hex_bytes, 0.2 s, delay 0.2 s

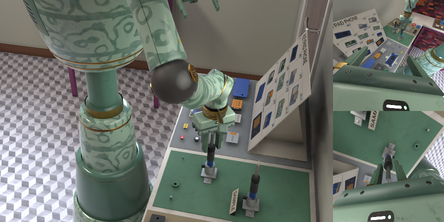R 132 837 925, 0 100 0, -92 0 -38, 32. L 125 646 1432, 28 41 -87, -96 13 -25, 110. Base. Camera 952, 0 61 79, 100 0 0

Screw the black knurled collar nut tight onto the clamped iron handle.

8047FE7F98008027F6FFC800800800800800800000800800800
